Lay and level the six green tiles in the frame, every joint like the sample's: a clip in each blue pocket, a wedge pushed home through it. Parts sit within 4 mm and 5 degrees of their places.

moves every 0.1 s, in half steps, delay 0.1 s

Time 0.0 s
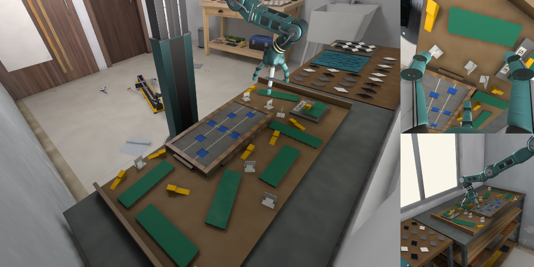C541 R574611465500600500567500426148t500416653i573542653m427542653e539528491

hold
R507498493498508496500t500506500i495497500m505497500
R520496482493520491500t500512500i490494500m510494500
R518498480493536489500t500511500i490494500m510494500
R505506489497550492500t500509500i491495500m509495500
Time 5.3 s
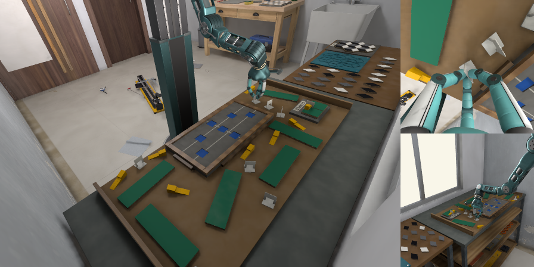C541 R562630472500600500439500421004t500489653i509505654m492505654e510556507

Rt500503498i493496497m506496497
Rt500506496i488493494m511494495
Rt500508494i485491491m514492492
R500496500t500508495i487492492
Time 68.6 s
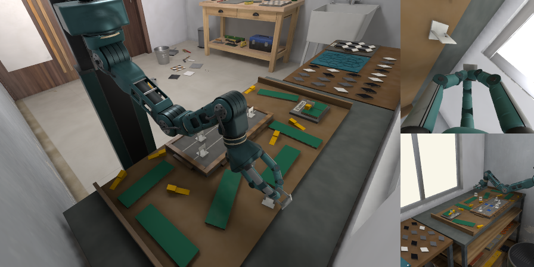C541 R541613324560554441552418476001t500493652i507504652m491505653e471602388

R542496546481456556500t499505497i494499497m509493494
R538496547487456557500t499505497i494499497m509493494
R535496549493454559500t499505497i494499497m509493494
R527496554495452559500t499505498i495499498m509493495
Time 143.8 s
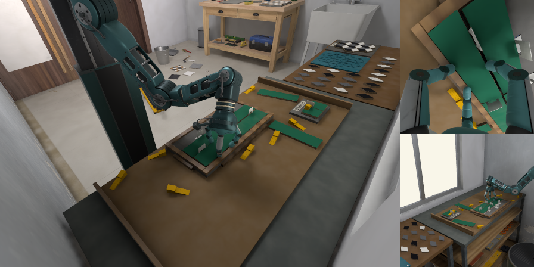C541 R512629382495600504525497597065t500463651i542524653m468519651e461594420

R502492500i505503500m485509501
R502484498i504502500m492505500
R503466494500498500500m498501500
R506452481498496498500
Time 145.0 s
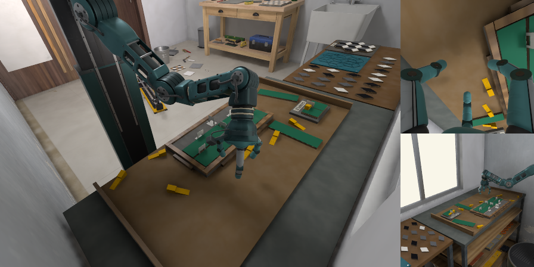C541 R523620354499600501512500599091t500446652i546527652m454527653e471579404

hold
hold
hold
hold
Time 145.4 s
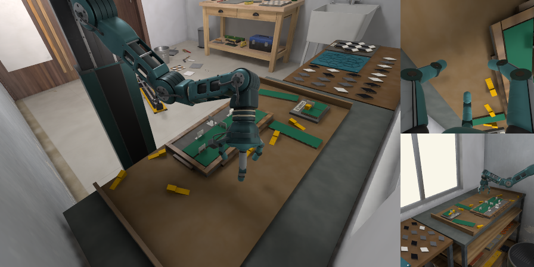C541 R524620353500600500510500599091t500446652i546527652m454527653e471579404

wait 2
B498500503
B492500512
R500500500 B483500526
R500498504 B474499541
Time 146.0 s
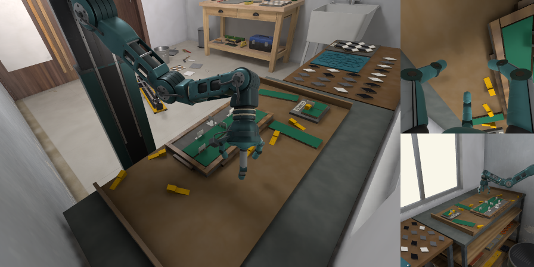C541 R525620356500600501509499600091t500446652i546527652m454527653e471579405

R501496508 B466498555
B460498565
R498498504 B455497571
R498498500 B452497575
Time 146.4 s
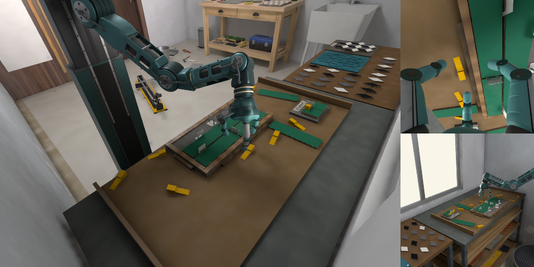C541 R529620389500600500493500600091t500446652i546527652m454527653e469578425

B450496579
R498498500 B450496578
B451496576
B455497569
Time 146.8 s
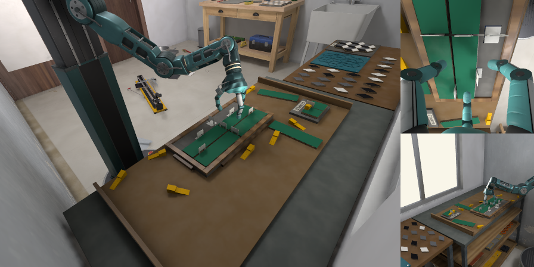C541 R527620434500600500470500595091t500446652i546527652m454527653e460579456

B460498561
B467498551
B475499540
R502502496 B484499526
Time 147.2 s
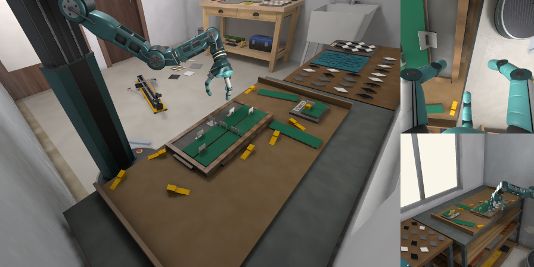C541 R517619467500600500454500589091t500446652i546527652m454527653e447579479

B493499511
R503504494 B498499508
B500499517
R502500500 B500499533
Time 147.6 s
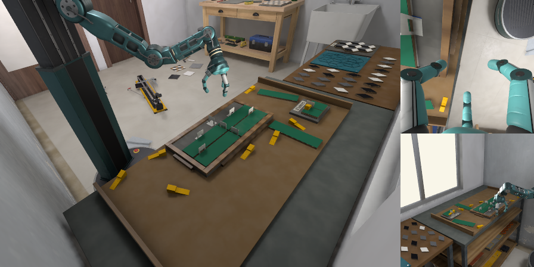C541 R515620473500600500452500587091t500446652i546527652m454527653e443579484

B501499547
R499498506 B500499558
R500500504 B500499567
B500499573
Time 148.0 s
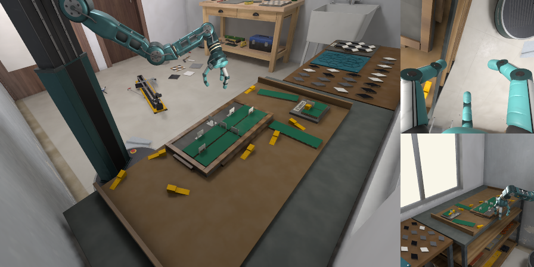C541 R516620496500600500440500580091t500446652i546527652m454527653e443579494

B500499578
B500499580
R498500502 B500499580
B501499576
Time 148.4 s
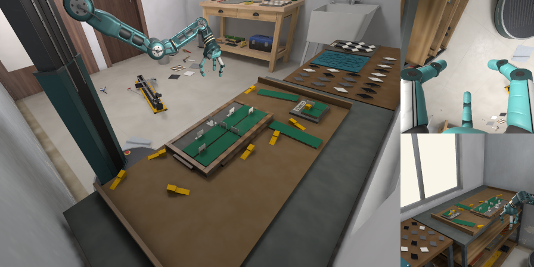C541 R509620530500600500423500564091t500446652i546527652m454527653e439579513

B501499571
B501499563
R502500498 B500499553
B500499540
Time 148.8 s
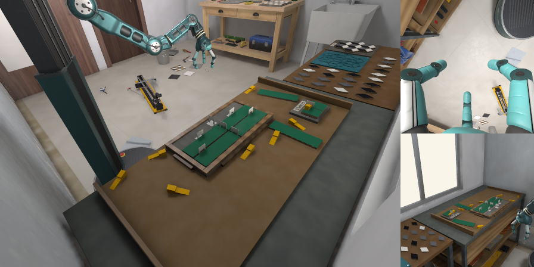C541 R499620557500600500413500550091t500446652i546527652m454527653e432579529

B500499526
R502500496 B501499512
B505499498
B514499484
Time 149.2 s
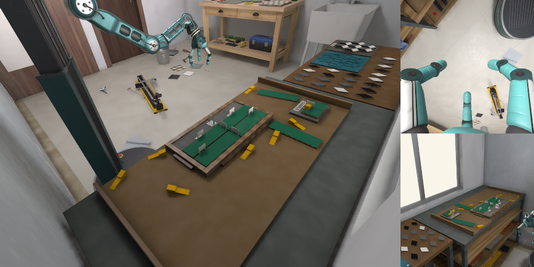C541 R493620568500600500409500542091t500446652i546527652m454527653e428579535

B526499473
R506504497 B538498465
B549498457
R508504497 B557497447
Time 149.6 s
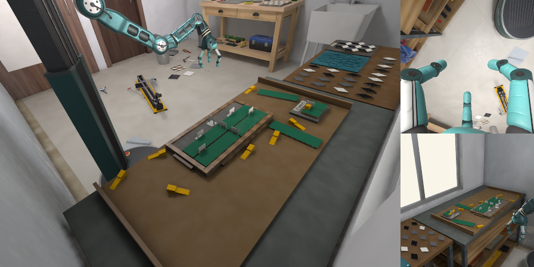C541 R511620556500600500414500551091t500446652i546527652m454527653e440579531

B563497439
B566496433
R500500498500502500500 B568496430
B568496429
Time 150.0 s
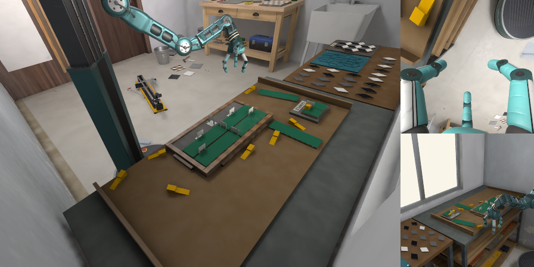C541 R548620531500600500426500567091t500446652i546527652m454527653e472579520

B566497432
B562497436
B555498442
B546498450
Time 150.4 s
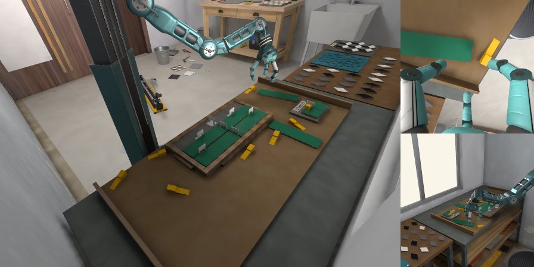C541 R580620498500600500441500581091t500446652i546527652m454527653e503579502

R496496500 B536499461
B525500473
R496496504 B513500487
R497496506500498500500
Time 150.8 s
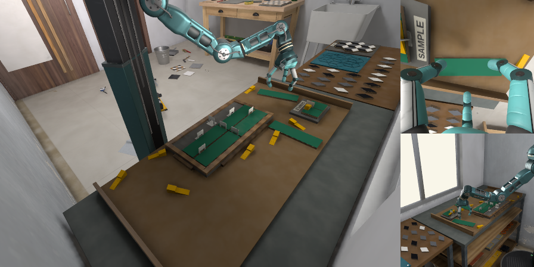C541 R594620478500600500449500586091t500446652i546527652m454527653e520579488

hold
hold
hold
hold
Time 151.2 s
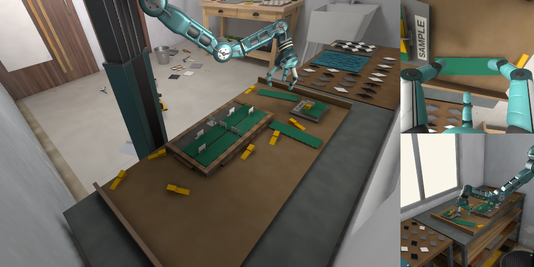C541 R593619479500600500449500586091t500446652i546527652m454527653e521578487

hold
hold
hold
R492516503
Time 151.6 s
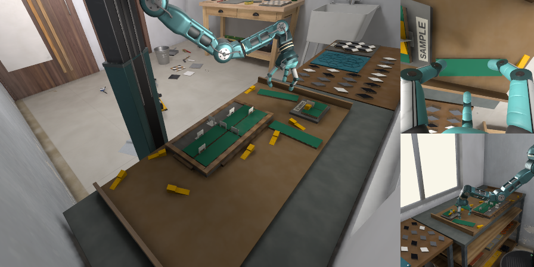C541 R593620478500600500449500586091t500446652i546527652m454527653e521578487

R486538505500502500500
R486556505
R490562505
R496556502
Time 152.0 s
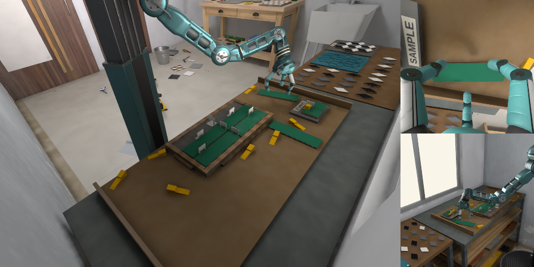C541 R591628479500600500450500587091t500446652i546527652m454527653e518581487

R498544500
R500524500
R500510500
hold
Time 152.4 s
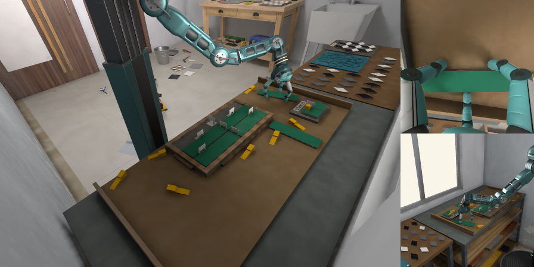C541 R591635479500600500450499587090t500446652i546527652m454527652e517583487

hold
Rt500506500i495497500m505497500
Rt500511500i490494500m510494500
Rt500512500i490494500m510494500
Rt500512500i490494500m499500500
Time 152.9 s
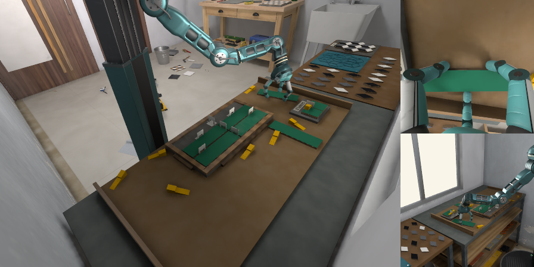C541 R591635479500600501450499587078t500454652i541524652m457525653e517583487

Rt500501500i498499500m503498500
Rt500503499i494497499m511494498
Rt500506498i490495497m518489496
Rt500508498i489495497
Rt500510498i487494497m519489496
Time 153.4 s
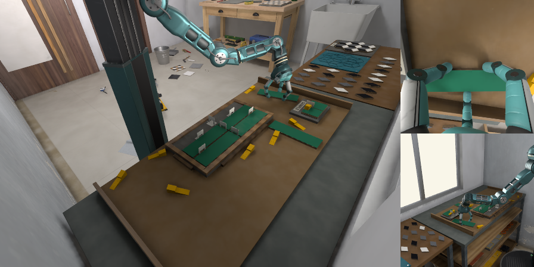C541 R591635479500600501450499587073t500458652i537521652m457525652e517583487

Ri488495498m517490497
Ri488495498
Ri488496498
Ri489496498
R500498500t500509498i489493497
R500496500
R500494500
R500490500
R500486500
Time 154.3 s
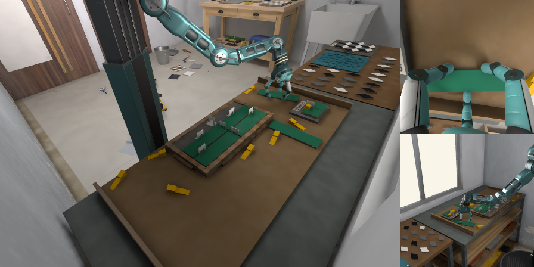C541 R591635479500600500450499587068t500461652i534519652m457525652e517583487

R500486500
R502472500500500498500
R504448500
R510426499500508496500
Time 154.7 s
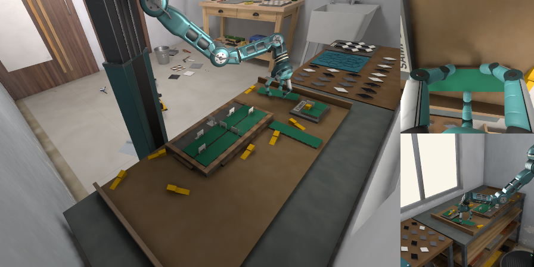C541 R591632479500600500450500587064t500465651i532518651m458524652e517583487

R520416498499522494500
R528424495501542492500
R531444489503562490500
R531464483505572487500
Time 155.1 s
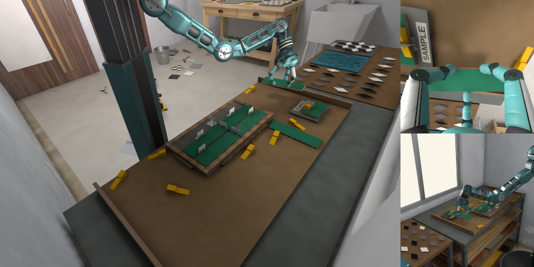C541 R595617479504600500464502593064t500465651i532518651m458525652e522576488

R528480477507576485500
R524490474508576483500
R522496472508574481500
R524498474512572477500
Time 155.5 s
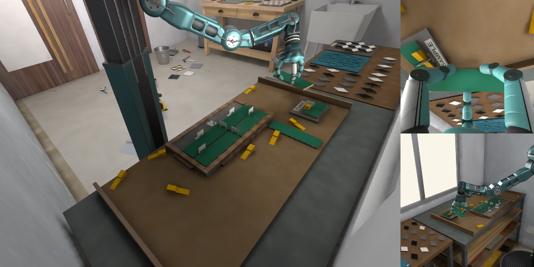C541 R601612475514599500516498599064t500465651i532518651m458525652e530564487

R525500472514572473500
R527496471517570468500
R531486469519568466500
R533474467521568466500
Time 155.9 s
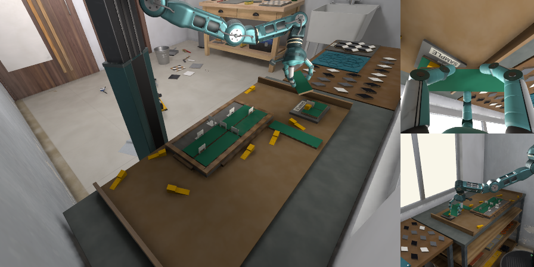C541 R607612469531595497560482578064t500465651i532518651m458525652e533559483

R535468465525566468500
R533468463529566469500
R533468461531564471500
R524470460534564475500
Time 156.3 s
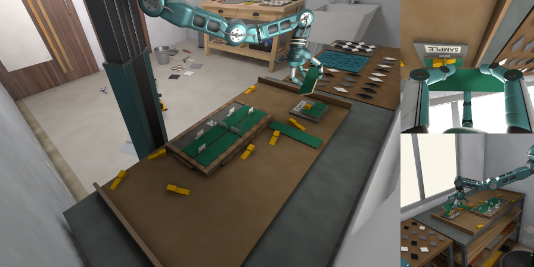C541 R614606462550586494581455538064t500465651i532518651m458524652e534557476

R516472460536564479500
R502480460539566486500
R492488459542566496500
R480496460543564504500
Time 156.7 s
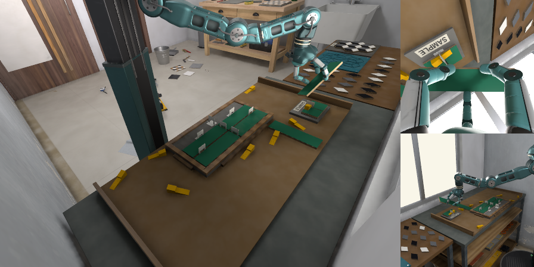C541 R618601454559580489579440486064t500465651i532518651m458524652e534555468

R470502461541564506500
R462510463539566510500
R458514464537568513500
R455516466536568515500
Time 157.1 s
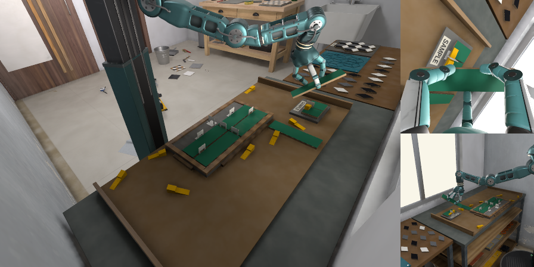C541 R612602445549586488563455436064t500465651i532518651m458525652e532554459

R447520467534568519500
R441520469530568519500
R435520470528568520500
R423520473526572516500
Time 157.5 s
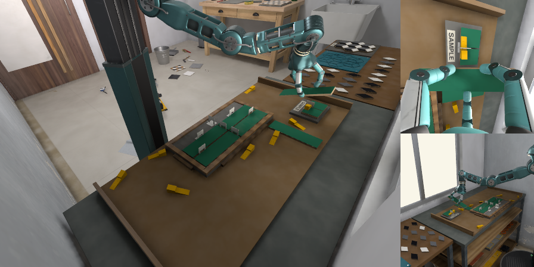C541 R603605439534593489532478408064t500465651i532518651m458525652e527560452

R412518478521574512500
R396514485517574508500
R385510495514572505500
R376508501514570503500
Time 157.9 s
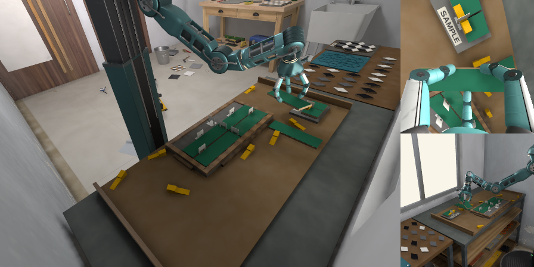C541 R587610434520598492484495401064t500465651i532518651m458525652e514577450

R364508509512572503500
R357508513513574505500
R351508520513576507500
R358508523511574507500
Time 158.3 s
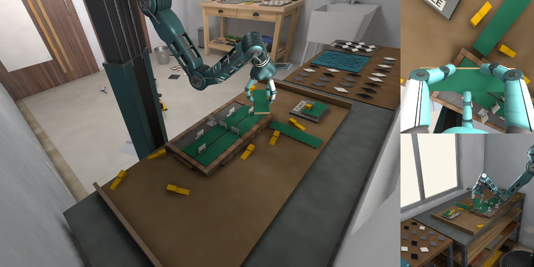C541 R556612435513599493433504426064t500465651i532518651m458525652e493596455

R370506524511570509500
R392510524509558509500
R427526519507536509500
R461534514503514510500
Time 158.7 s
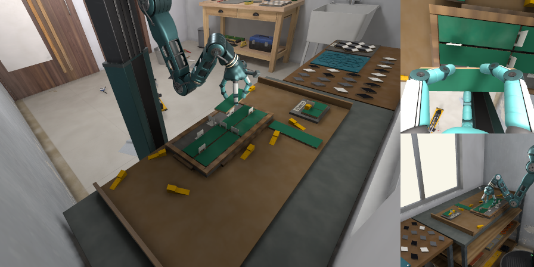C541 R529614441506600497406505466064t500465651i532518651m458525652e475606465

R484522505
R496506502500500502500
hold
hold
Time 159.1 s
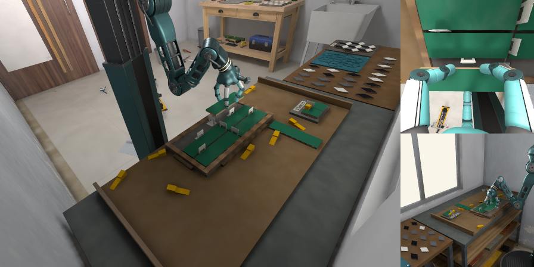C541 R524619442502600498404502472064t500465651i532518651m458525652e470608469

hold
hold
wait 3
R502506498
R504512496500498502500
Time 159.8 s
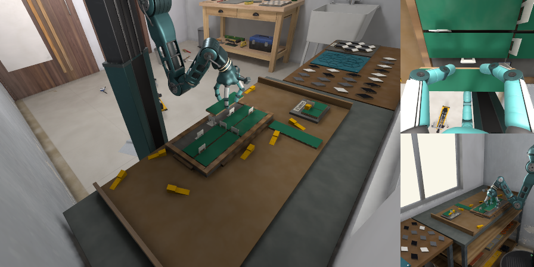C541 R524619442502600498404502472064t500465651i532518651m458525652e470608469

R504518496
R502518496500498500500
R500520498
R500520496
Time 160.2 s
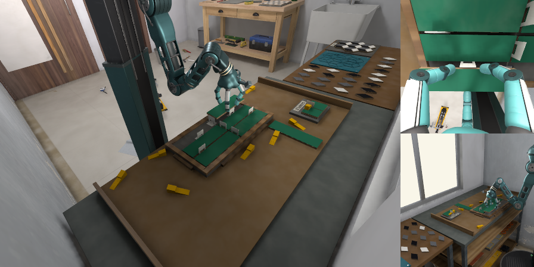C541 R525623441502600498404501471064t500465651i532518651m458525652e469608470

R502520496
R500520496
R500518498
R500516498
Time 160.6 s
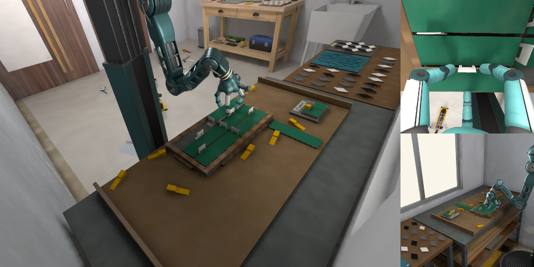C541 R525627441502600498404501471064t500465651i532518651m458525652e466608471

R500510500
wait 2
R500500500t500503499
R500498500t500498500i497498499m513493498
Rt500489501i507504501m503498500
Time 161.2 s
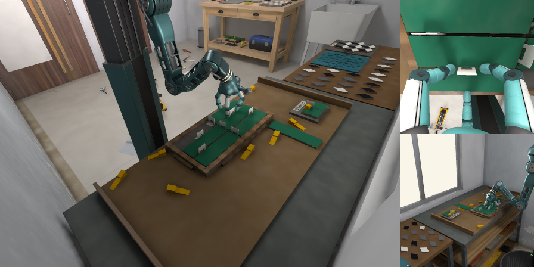C541 R525629441502600498404501471064t500465651i532518651m458525652e465609472

R500496500t500483501i513508501m497502500
R500490500t500485501i514508501m496503500
R502484498
R508466497502504500500i504502500
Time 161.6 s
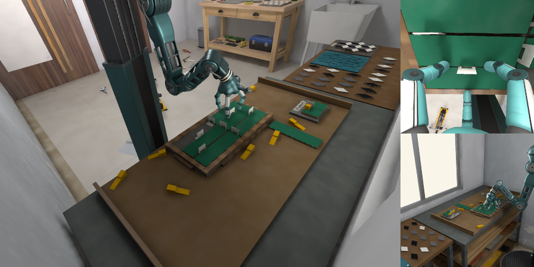C541 R525628441502600498404501471084t500449652i542524652m456525653e466609472

R519452490502510500500
R550458473500516500500
R582474456500522502500
R607488446502526502500
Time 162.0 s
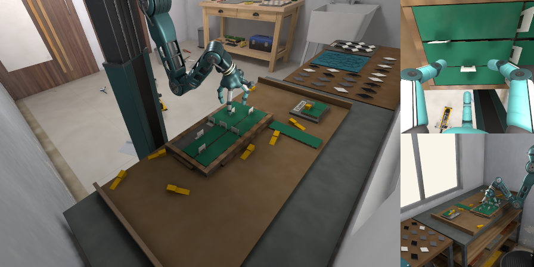C541 R529620438502600499403502477090t500447652i546527652m454527653e473607466

R617496439502528500500
R619500437500528500500
R619500437498528498500
R619498439498528498500
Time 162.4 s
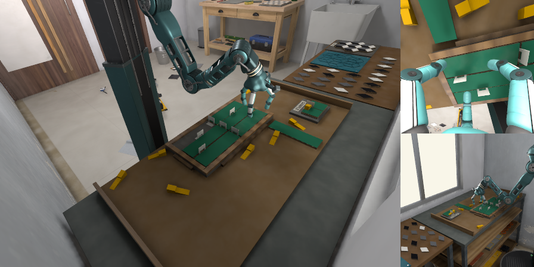C541 R552619426500600500400500496090t500446652i546527652m454527653e490599457

R619500439500528498500
R613500441500526498500
R601502446500524498500
R578506457498520498500
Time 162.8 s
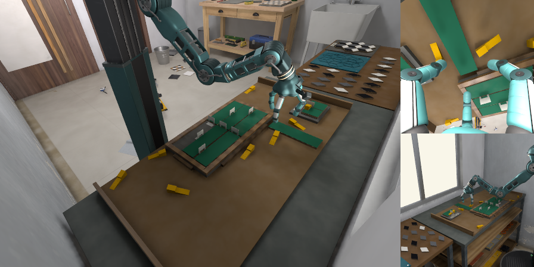C541 R576619414500600501401499515090t500446652i546527652m454527653e507585449

R554510471498514498500
R527510485
hold
hold
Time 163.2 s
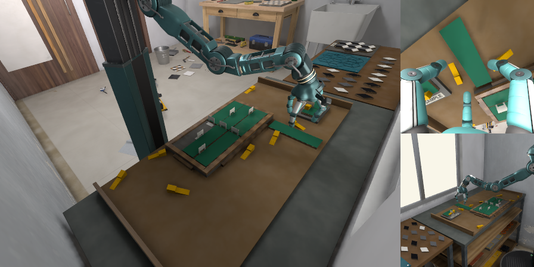C541 R588620408499600500403499525090t500446652i546527652m454527653e515573445

hold
hold
R500500500
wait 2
R502518498500502500500
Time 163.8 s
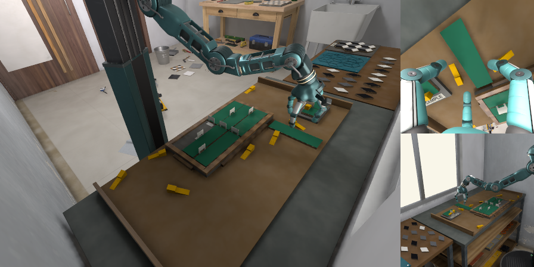C541 R588620408500600500403500525090t500446652i546527652m454527653e515574445

R502538498
R502554498
R500560500
R500554500
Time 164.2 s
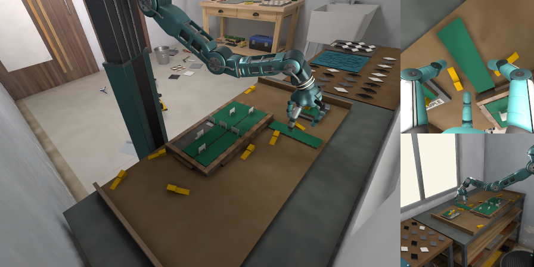C541 R589627407500600500403500526090t500446652i546527652m454527653e515574445

R500542500
R500522500
hold
hold
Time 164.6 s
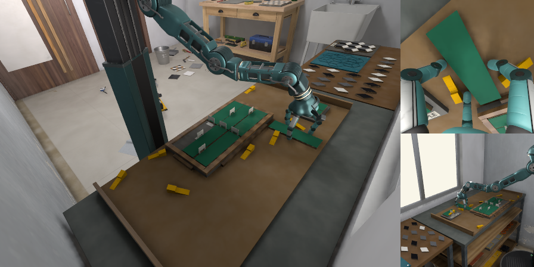C541 R589635407500600500403500526090t500446652i546527652m454527652e515574445

Rt500506500i495497500m505497500
Rt500511500i490494500m510494500
Rt500512500i490494500
Rt500512500i494496500m510494500
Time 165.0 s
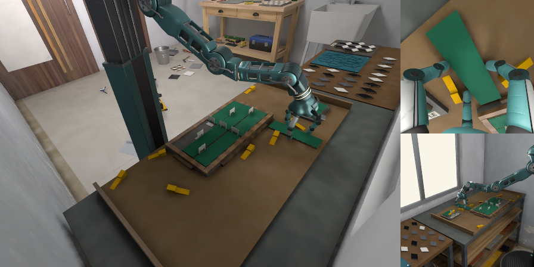C541 R589635407500600500403500526079t500453653i542524653m459524653e515574445

Rt500501500i497498500m502499500
Rt500504499i491495499m507496499
Rt500508498i485492497m511494497
Rt500510498i484491497m512493497
Rt500511498i482490497m513492497
hold
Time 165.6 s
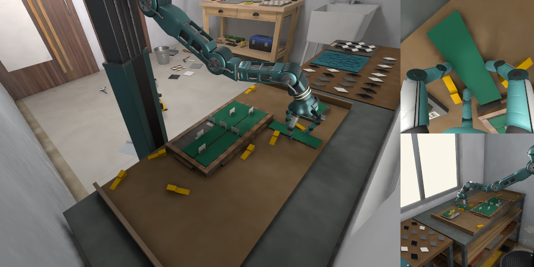C541 R589635407500600500403500526073t500457652i542524653m463521652e515574446

hold
Ri482490496
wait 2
R500498498
R500494498
R502490500
R502488500
R500484500
